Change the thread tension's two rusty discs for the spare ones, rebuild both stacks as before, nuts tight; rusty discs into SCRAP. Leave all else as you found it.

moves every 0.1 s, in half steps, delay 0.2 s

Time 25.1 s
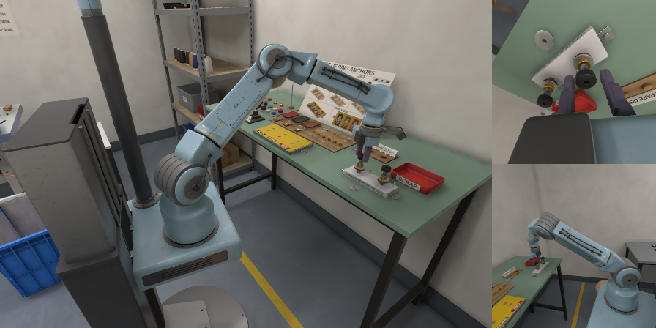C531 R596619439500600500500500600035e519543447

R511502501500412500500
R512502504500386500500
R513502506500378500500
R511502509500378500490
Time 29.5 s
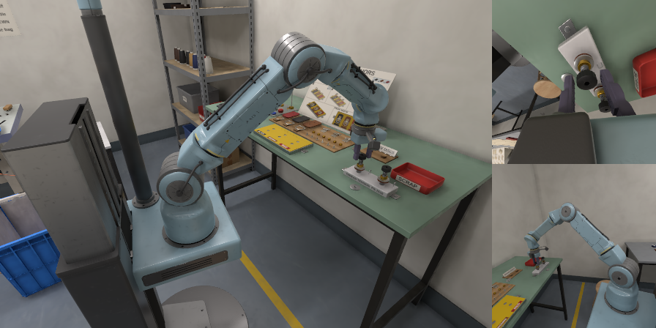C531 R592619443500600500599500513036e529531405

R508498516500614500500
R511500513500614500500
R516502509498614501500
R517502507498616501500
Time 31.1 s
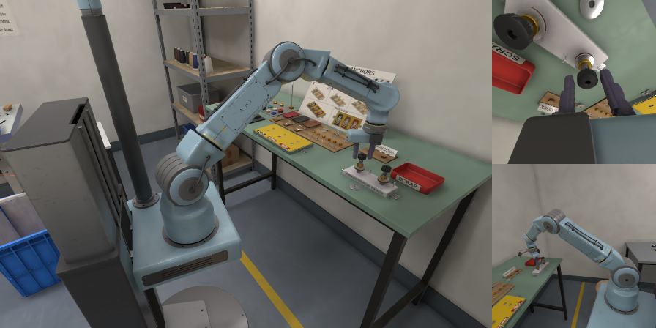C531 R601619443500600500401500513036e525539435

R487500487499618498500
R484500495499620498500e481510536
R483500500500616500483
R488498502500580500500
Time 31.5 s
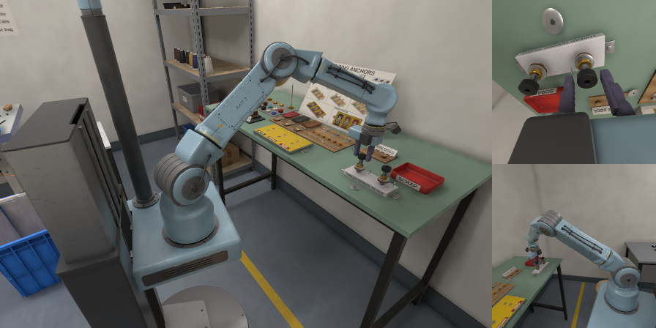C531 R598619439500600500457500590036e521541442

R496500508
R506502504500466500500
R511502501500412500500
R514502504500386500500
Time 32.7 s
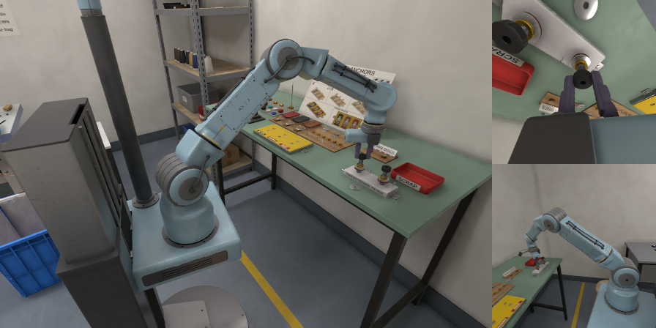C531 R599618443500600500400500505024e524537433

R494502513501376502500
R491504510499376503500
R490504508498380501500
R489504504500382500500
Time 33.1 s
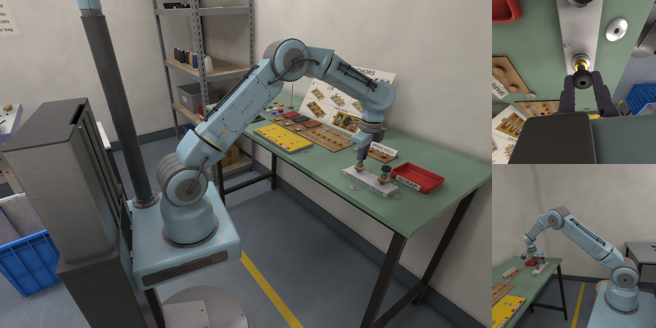C531 R598618446500600500434500425024e526535426

R488504502500382500500
R489504499498384501500
R489504498498384501500
R490504495498384501500
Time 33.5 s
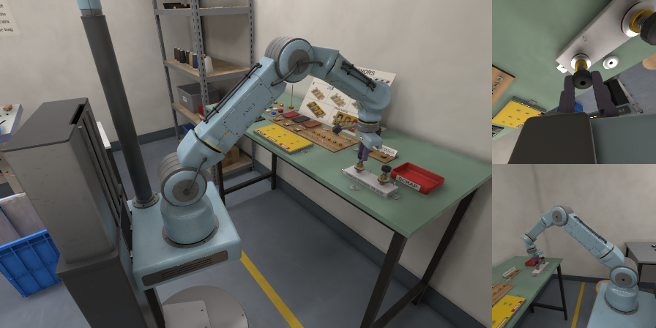C531 R596618446500600500515500401024e527533419

R491504492499382503500
R494504489499386503500
R496504489500388500500
R498504488501388502500
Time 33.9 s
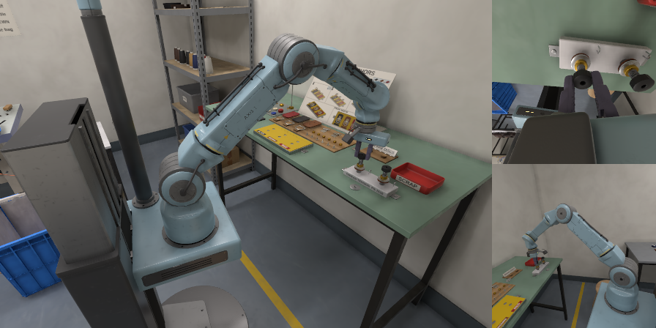C531 R594618445500600500585500447024e528532412

R501504489499388503500
R503504490498390501500
R505504490499392503500
R508504491499392503500
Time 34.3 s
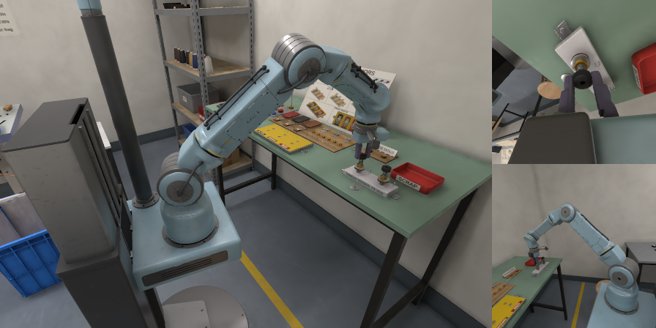C531 R593618443500600500596500526024e530532404

R508504493499396503500
R511504494499392503500
R509504497498418501500
R504504499498460501500
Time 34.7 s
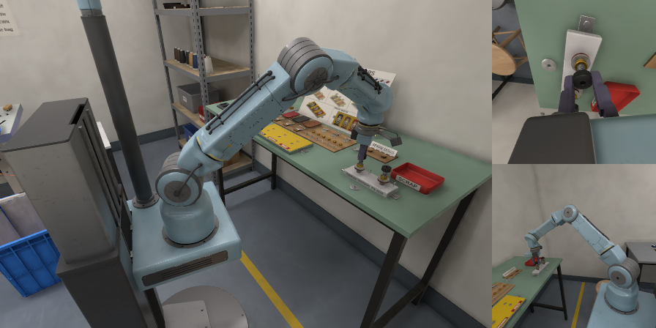C531 R595618441500600500549499587024e533534398

R502504499
R500504500498498501500
hold
R502504499498498501512
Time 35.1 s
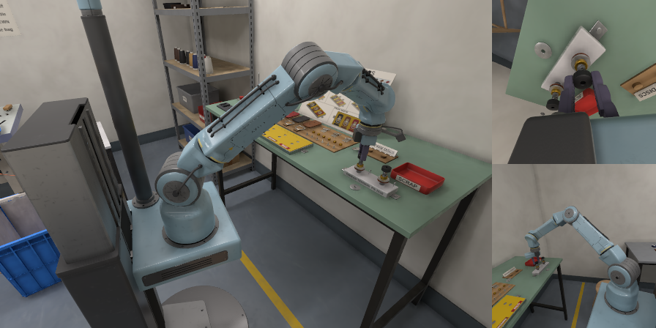C531 R596618440500600501515499599024e534536396

R501504497
R496504495498522501500
R489502498500566500500
R485498501500594500500
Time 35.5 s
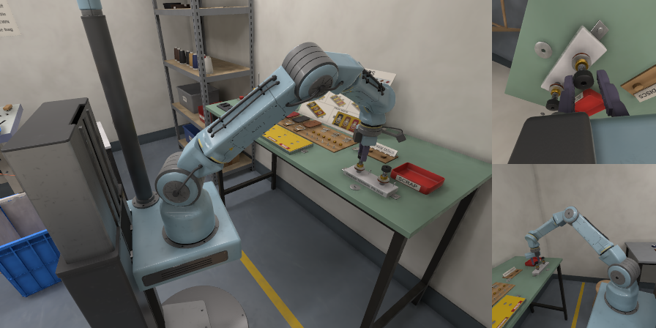C531 R596618440500600500516500599036e534536396

R487498506500602500500
R489500510499604498500e487488524
R489500512499604498500
R494500515500606500500
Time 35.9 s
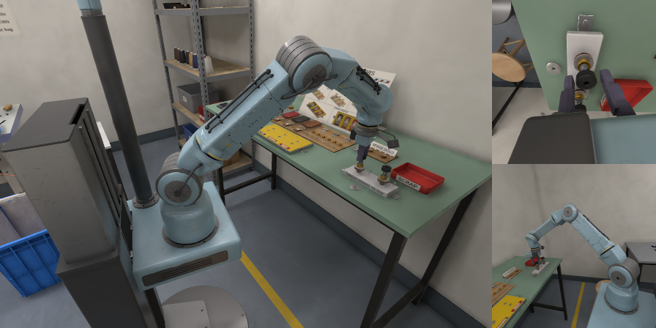C531 R593618441500600500574500567036e532533399

R497500516500606500500
R500500517500608500500
R503498516499610498500
R508500516499612498500
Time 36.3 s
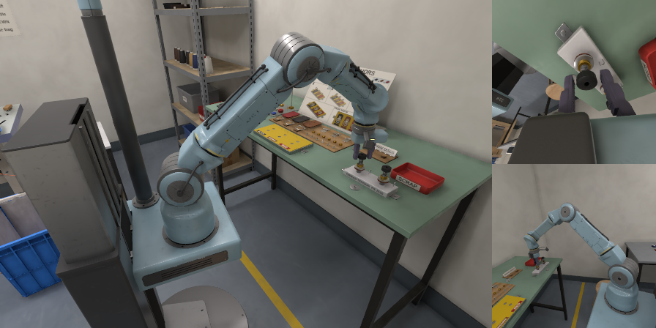C531 R592618444500600500600500494036e529532406

R510500516500614500500
R513500513500614500500
R516500509500616500500
R516500505500616500500
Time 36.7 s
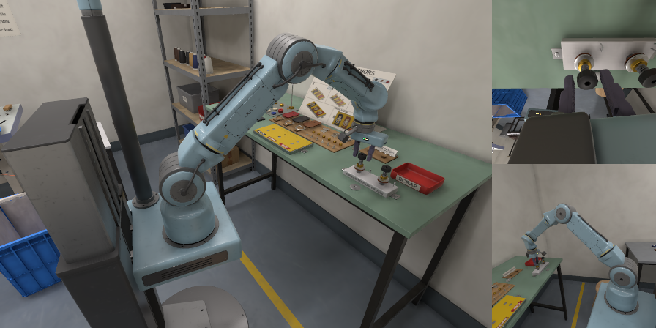C531 R593618447500600500571500429036e527532414

R518500502500620500500
R518500498500620500500
R517500494500622500500
R515500488500620500500
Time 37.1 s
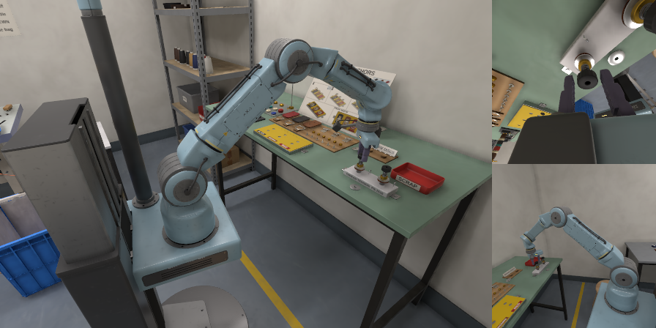C531 R597618448500600500480500402036e527534422

R513500487500618500500
R509500484500618500500
R507502483500620500500
R502500482500620500500
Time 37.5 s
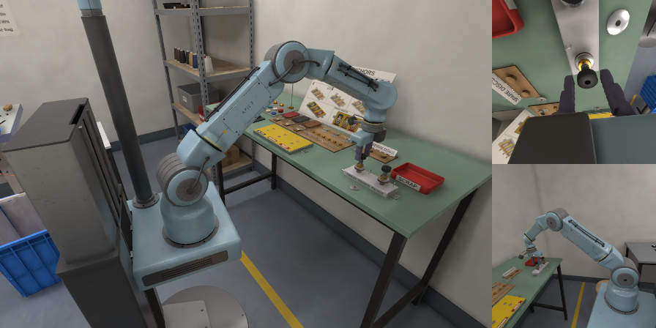C531 R600618446500600500416500445036e526537428

R498500482499620498500
R492500482499618498500
R488500485500620500500
R487500487500618500500
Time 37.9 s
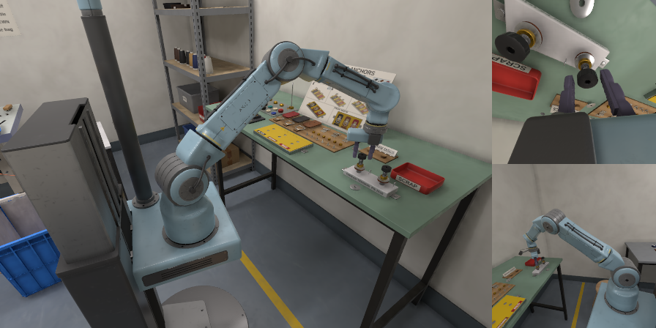C531 R600618442500600500410500543036e524539435

R484500491500622500500
R482500496500620500500
R485500501499604498483
R492500507499558498500
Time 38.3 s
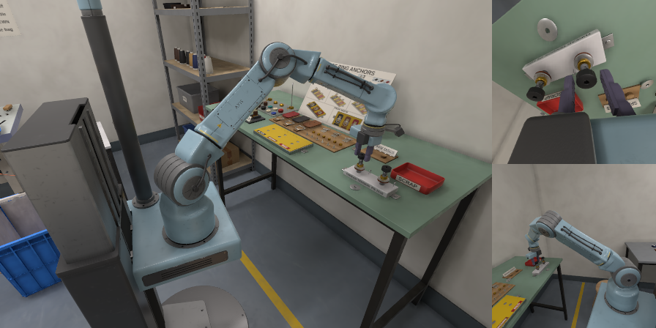C531 R597618439500600500477500597036e521541442

R498500507500506500500
R508500504500448500500
R511500502500406500500
R512500504500390500500
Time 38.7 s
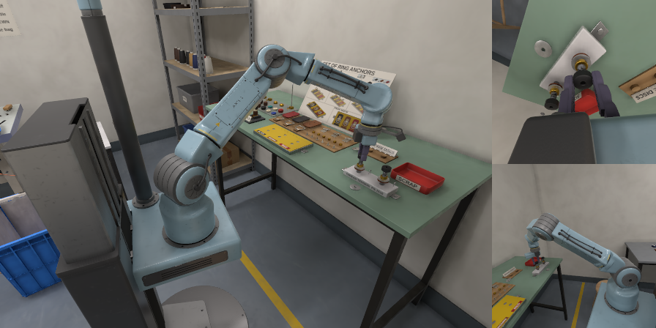C531 R596618440500600500505500600025e518543448

R513500506501388502500
R511500507501390502490
R510500509500388500500
R506500513500388500500
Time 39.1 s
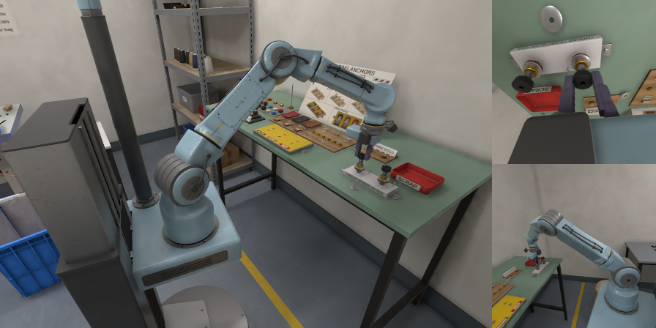C531 R598618441500600500432500574024e521540440

R505500513500388500500
R503502514500386500500
R500502513500388500500
R498502513498388501500
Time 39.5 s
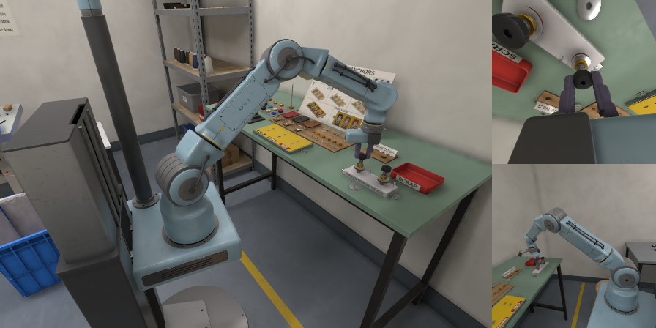C531 R599618443500600500400500500024e524537433

R496502512498388501500
R493502511499390503500
R492502507499390503500
R489502506500388500500
